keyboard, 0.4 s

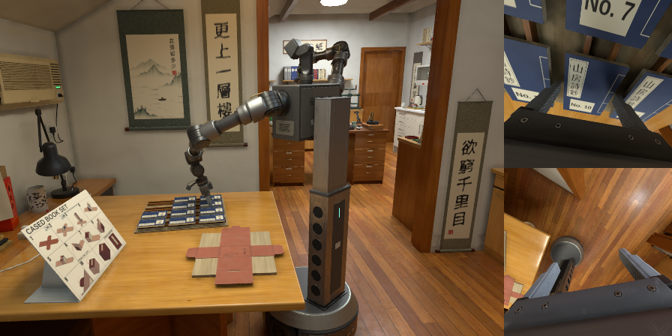R 355 127 2367, 0 100 0, 72 0 69, 110. L -252 666 1822, 31 95 4, -14 0 99, 96. Base. Camera 706, 0 25 97, 100 2 0

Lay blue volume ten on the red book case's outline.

L> x15
